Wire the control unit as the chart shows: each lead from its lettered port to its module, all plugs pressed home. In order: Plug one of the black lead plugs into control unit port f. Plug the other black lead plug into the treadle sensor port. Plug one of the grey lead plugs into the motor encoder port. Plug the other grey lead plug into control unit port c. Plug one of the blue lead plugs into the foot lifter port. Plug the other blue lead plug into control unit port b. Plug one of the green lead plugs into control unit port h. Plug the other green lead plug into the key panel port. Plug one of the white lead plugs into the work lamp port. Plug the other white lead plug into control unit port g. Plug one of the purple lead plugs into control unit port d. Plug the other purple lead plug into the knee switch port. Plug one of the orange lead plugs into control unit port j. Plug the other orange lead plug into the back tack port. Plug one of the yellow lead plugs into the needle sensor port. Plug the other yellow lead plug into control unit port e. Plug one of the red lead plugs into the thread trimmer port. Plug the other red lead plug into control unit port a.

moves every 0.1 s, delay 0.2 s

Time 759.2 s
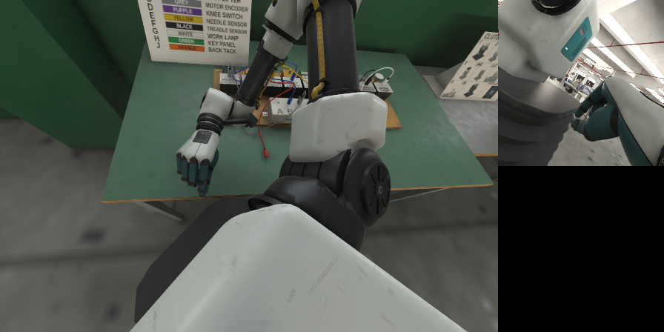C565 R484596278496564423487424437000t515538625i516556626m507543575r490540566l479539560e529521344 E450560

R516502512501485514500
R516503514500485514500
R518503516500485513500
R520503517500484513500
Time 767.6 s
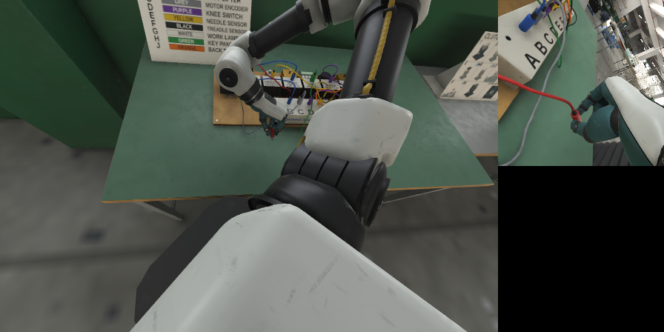C565 R531607332517596478598481495002t515535625i515560626m507545563r490543556l478542551e556517338 E450560

R503486506518506497500
R504486506518507496500
R505486506518507496500
R505487508518508496500
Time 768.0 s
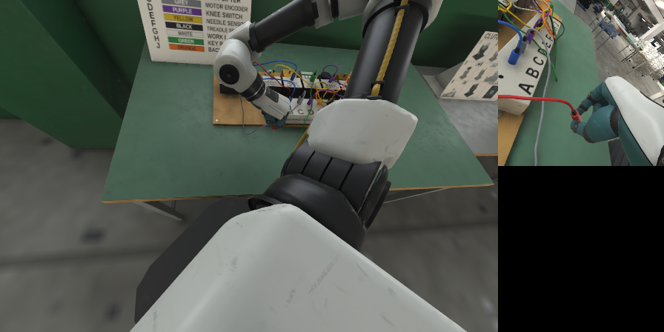C565 R532602336520598501596480481002t515535625i515560626m507545563r490543557l478542552e559515336 E450560

R504489510517508496500
R504490513517508495500
R503491515517508496500
R502493517517508497500
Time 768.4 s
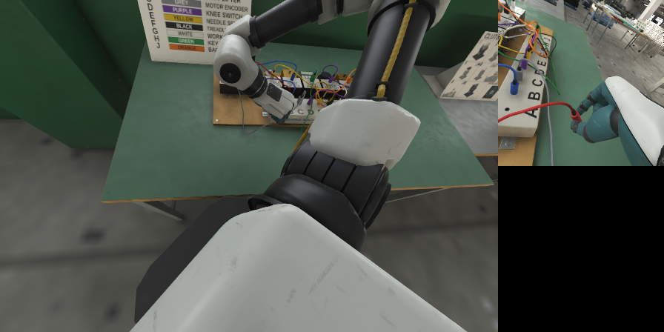C565 R534598341527594520593481467002t515535625i516559626m507545563r490543557l478542552e557513336 E450560

R501494518518508497500
R500495519518508497500
R499497519518507498500
R499500519517506498500
